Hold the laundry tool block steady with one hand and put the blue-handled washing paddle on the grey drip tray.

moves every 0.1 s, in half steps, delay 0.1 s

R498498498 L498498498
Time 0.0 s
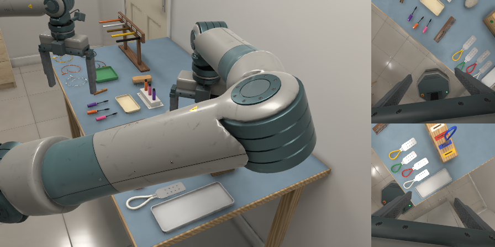C537 R517631410500600500597500478128e527555326 L419634469500600500597500478128e335577470

R498502498 L498502498
R496514498e500516504 L498514498e504518500
R496530498e500532504 L496530498e502536500
R496546498e500548504 L496548498e502552500
R498558498e502558504 L498560500e502560502
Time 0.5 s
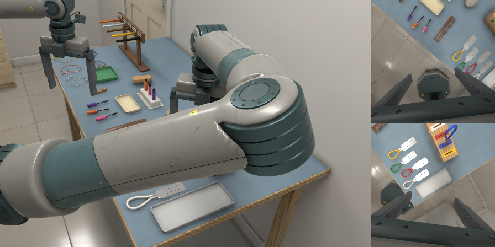C537 R517633410500600500597500478128e527557326 L419636469500600500597500478128e335579471

R498564498e504560506 L498566500e502564502
R498560498e504558506 L498560498e504560502
R498552498e502552504 L498552498e502556500
R498546498e500550504 L496546498e502552500
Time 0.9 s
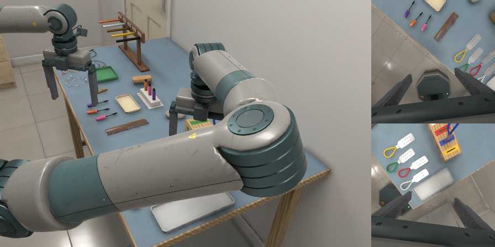C537 R517644410500600500597500478128e528567326 L419647469500600500597500478128e335589471

R498548498e500552504 L496548498e502554500
R498548498e500552504 L496548498e504554500
R498548498e500552504 L498548498e504554500
R498540498e498548504 L498540498e504548498
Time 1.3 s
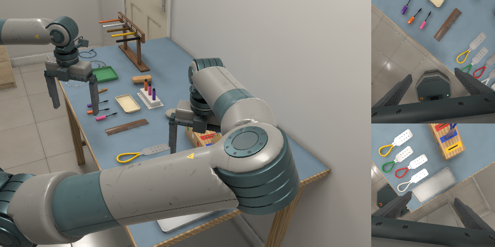C537 R517652410500600500597500478128e528575326 L419655469500600500597500478128e335598471

R496526498e498536504 L498526498e504534498
R496510498
hold
hold
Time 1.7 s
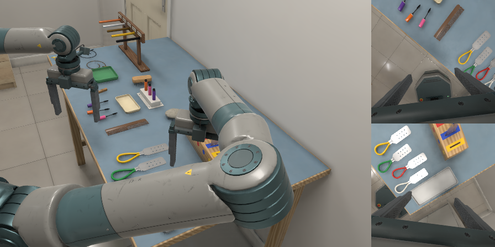C537 R517658410500600500597500478128e527582326 L419661469500600500597500478128e335604470

hold
R500498500502500500460 L502500500500500500460
R504494510506498498460 L522498503504504496460
R509490522512498498460 L548498508508506492460
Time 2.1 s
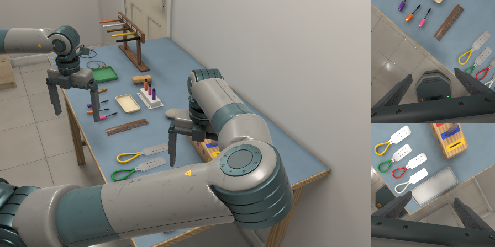C537 R517658410500600500597500478120e527582325 L419661469500600500597500478114e335604470

R517486539520496499460 L585496515514512489460
R524482553528494499460 L615498522519516485460
R528480559532492497477 L633498525521520481466
R528480559534492497500 L641498527523522479500
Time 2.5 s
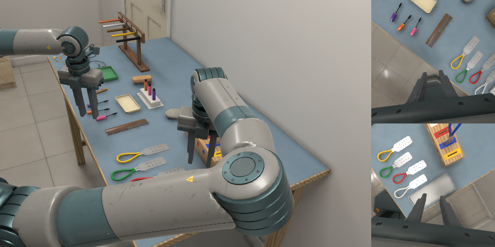C537 R520656416500600510598502480040e529585324 L432661472505600506596497472034e344604468

R526480559534492495500 L643498527525522475500
R524480559534492495500 L643498527527524475500
R522482555534492497500 L643500527529524473500
R520484553534492497500 L643500527531526473500
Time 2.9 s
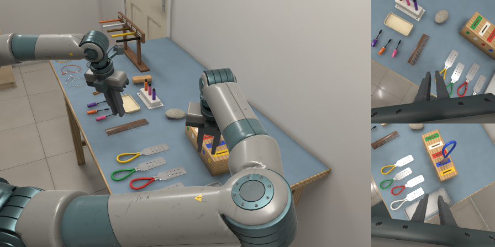C537 R525653426501596529599503485028e532593322 L456661477519597517591490459014e358606464

R518486551534494497500 L641502527531528471500
R518488549534494497500 L635502527531528469500
R514488547534494497500 L625504527531528469500
R512490546534492497500 L617508522533528469500
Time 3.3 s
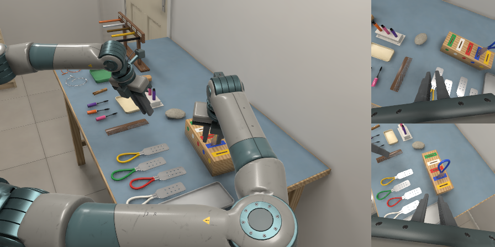C537 R529651435501588547599505490028e535605319 L480662481537589528581485443014e371610458

R510490544534492495500 L609508520533528469500
R510492540534492495500 L599510518533528469500
R509492538534492495500 L589510517531528471500
R509494536534492497500 L579512515531528471500
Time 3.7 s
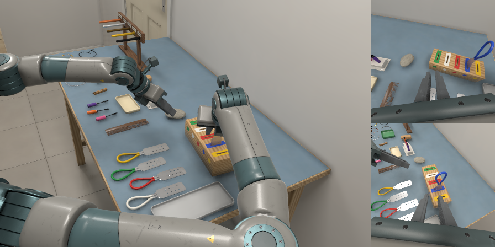C537 R532650443500577564600504496028e535612316 L500664485556575536568484428014e377616455

R507494534534492497500 L570514513531530471500
R505496532534492497500 L562518510531530469500
R503496528534494497500 L552518510531528469500
R501498526534494497500 L540520507531528471500
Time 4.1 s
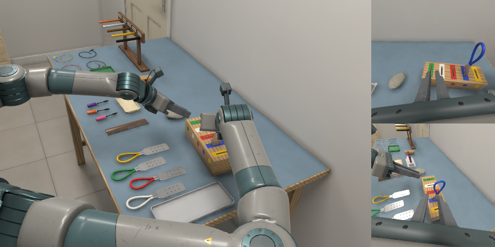C537 R533650449497563577600503501028e534610312 L513666488573558536552488415014e379625455

R501500522532494497500 L530520505529526473500
R499500518528494497500 L520520503525524477500
R499500514522496499500 L512516500521518481500
R498500510518496499500 L504510498515514485500
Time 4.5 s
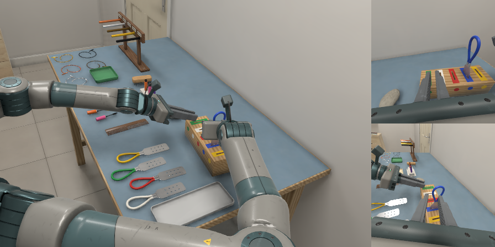C537 R534650454495548588600501505028e533610310 L520670489586540532537496407014e377635456

L500504498508508490500
L498500498
hold
hold
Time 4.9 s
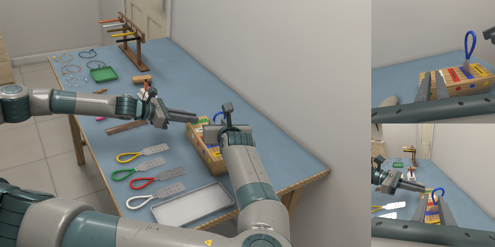C537 R534650455494541591600500507028e533612309 L521672489590533529531500405014e376641456

hold
hold
R494496500 L494498496
R492494500 L494496496
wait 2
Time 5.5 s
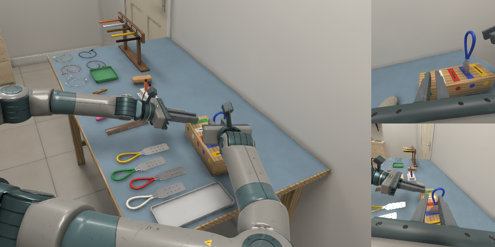C537 R534650455494541591600500507028e533611309 L521672489590533529531500405014e375641457

hold
R497504516 L500518498
R497512532 L506538500
R496518544 L506546500
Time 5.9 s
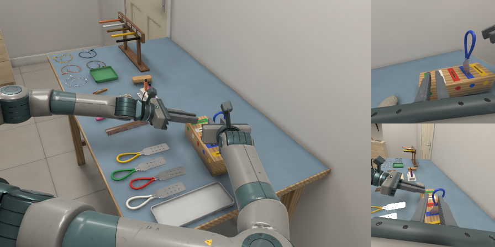C537 R533650456494541591600499507028e534612310 L521673489590532529531500405014e376642456

R496518542 L506536500
R497512534 L502518498
R495506522 L498508496
R497504514
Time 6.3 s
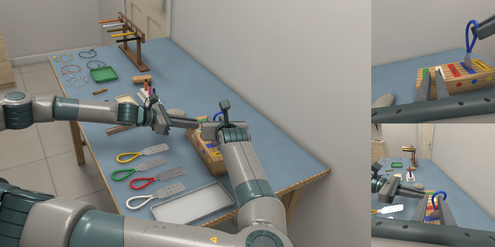C537 R533653463493541591600500507028e536619316 L522678489590532529531500405014e378646454

hold
hold
R498498500500500500472
hold
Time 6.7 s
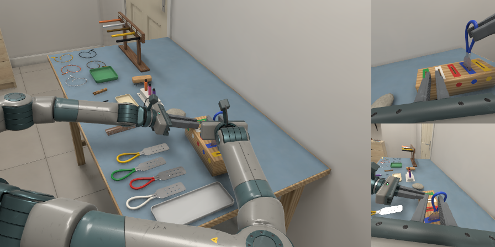C537 R533654465494541591600500507028e537621318 L522678489590531529531500405014e378647454

hold
hold
hold
R498498498
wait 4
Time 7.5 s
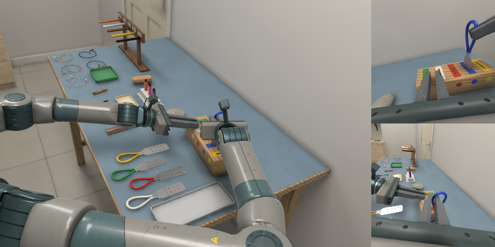C537 R533654465493541591600500507009e537621318 L522678489590531529531500405014e378647454

hold
hold
R500498498
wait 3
R498480500
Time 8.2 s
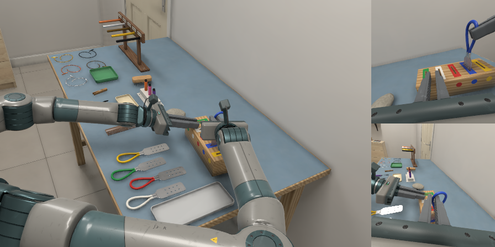C537 R533654465493541591600500507009e537621318 L522678489590531529531500405014e378647454

R498460500
R498432500
R498414500
R496410498
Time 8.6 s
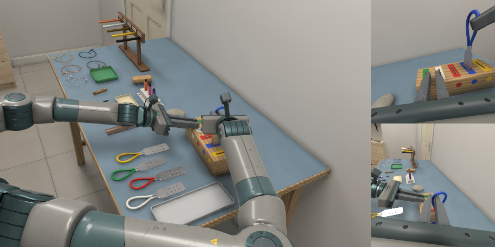C537 R533647465493541591600500507009e537621318 L522678489590531529531500405014e378647454

R496420498
R496446498502500500500
R498470500
hold
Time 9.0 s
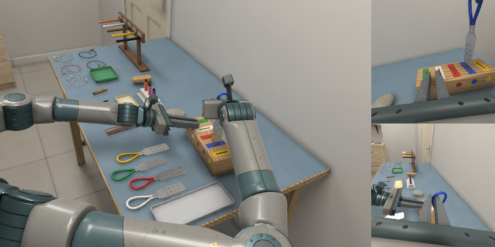C537 R533635464493541591600500507009e537622319 L522678489590531529531500405014e378647454

hold
hold
R496494494494504504500
R496490488488508508500
R495486478478514511500
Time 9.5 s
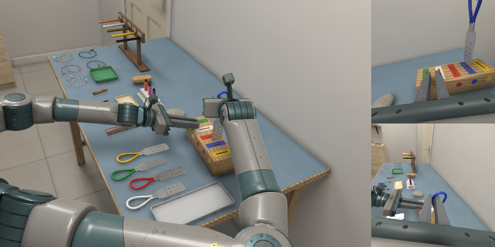C537 R533634464494541591600500507009e537622319 L522678489590531529531500405014e378647454

R493486468471518515500
R493490462467522517500
R494494458465524519500
R494502456465524519500
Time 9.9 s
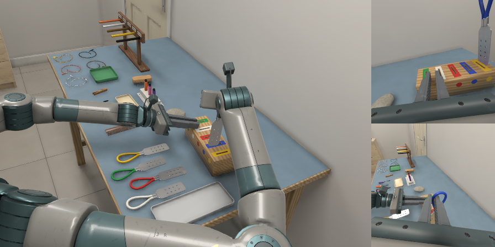C537 R533633460498554584600509497009e538626324 L522678489590531529531500405014e378647454

R496508454465522519500
R494514452465522519500
R494520450463522519500
R494528450463524519500
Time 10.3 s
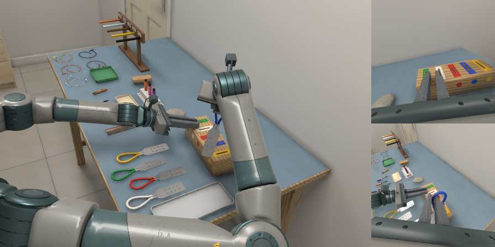C537 R532634452502570572596518481009e540632333 L522678489590531529531500405014e378647454

R494534450463524519500
R494540450463522519500
R494544450463522519500
R496550452463522519500
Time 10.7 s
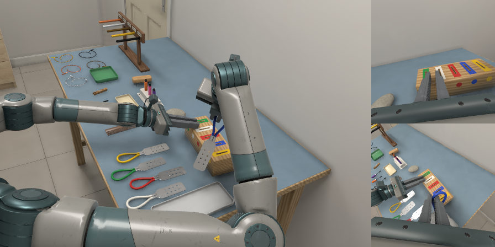C537 R531639444502583555590523463009e540634340 L522678489590531529531500405014e378647454

R496552452463522519500
R496558454463522519500
R496560454463524519500
R496566456463524519500e500502504
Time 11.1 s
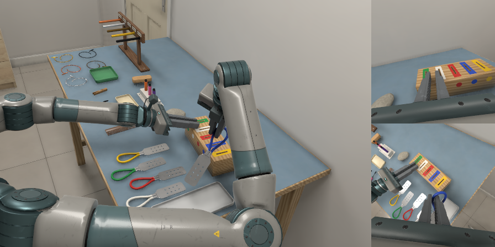C537 R531648436497593536582523447009e540636343 L522678489590531529531500405014e378647454

R498568458463522519500e500500502
R499570460465522519500e500502502
R499574462465522519500
R499576466465522519500
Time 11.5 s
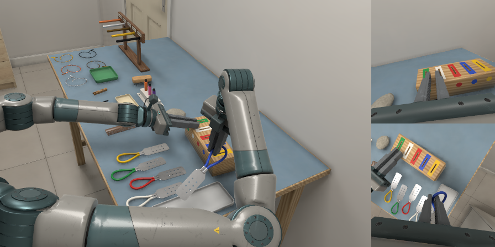C537 R531660429490598517571519432009e540636344 L522678489590531529531500405014e378647454

R499578470465522519500e499510516
R501580472463522519500
R501580476465524519500
R501576482467522517500e497518530
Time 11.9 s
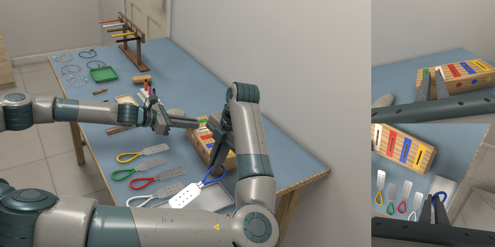C537 R531674423480598498560511420009e540638345 L522678489590531529531500405014e378647454

R500570488471518515500e497514532
R500554492478514511500
R500540494484510507500
R500522496490506504500
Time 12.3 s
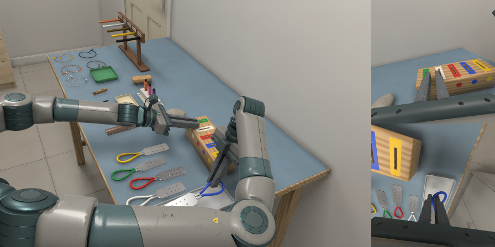C537 R531687421469594484549502413009e539641349 L522678489590531529531500405014e378647454

hold
hold
hold
R500512500498500502500
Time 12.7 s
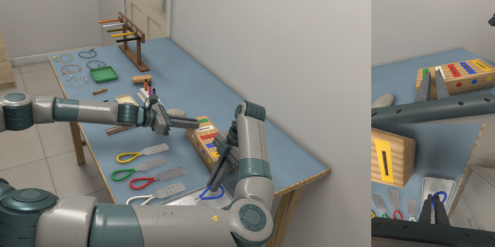C537 R531690420467593481547498412009e539642351 L522678489590531529531500405014e377647454

R500526500498500504500
R500532500
R500530498498500504500
R500522500
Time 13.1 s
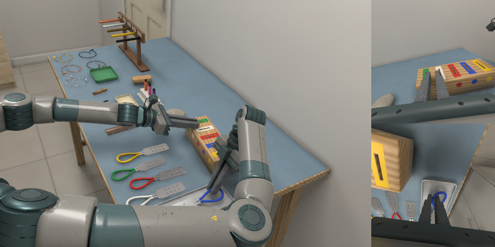C537 R532694420466592480547498412009e539643351 L522678489590531529531500405014e377647454

R498514500
R498506500
hold
hold
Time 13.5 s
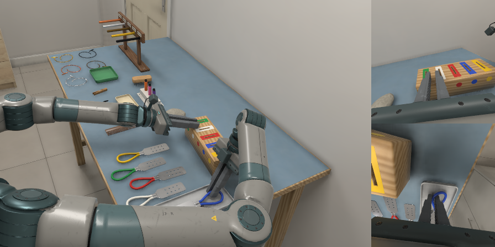C537 R532697421465591480547498412009e538644351 L522678489590531529531500405014e377647454

R498498498500500500510
hold
hold
hold
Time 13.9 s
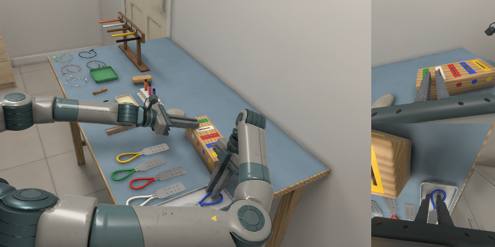C537 R532697420465591480547498412019e538644351 L522678489590531529531500405014e377647454

R498496500
R502478504
R504456508500500500537e499488518
R508438510e501472524
R510428510e501462522
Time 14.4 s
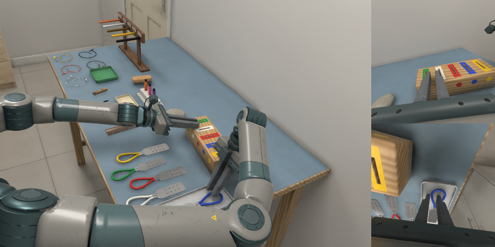C537 R532694421465591480547498412030e538643352 L522678489590531529531500405014e377647454

R510424508e501452518
R512422508e501440516
R512424506e499430516 Le508494496
R510434504e498440512
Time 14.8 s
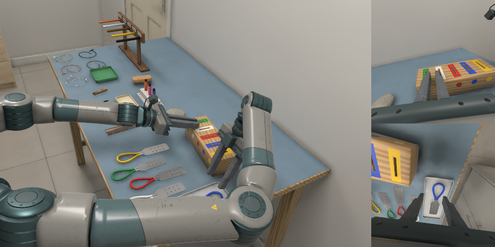C537 R534682423465591480547498412056e539635355 L522678489590531529531500405014e377647454

R506458502e498462506
hold
hold
hold
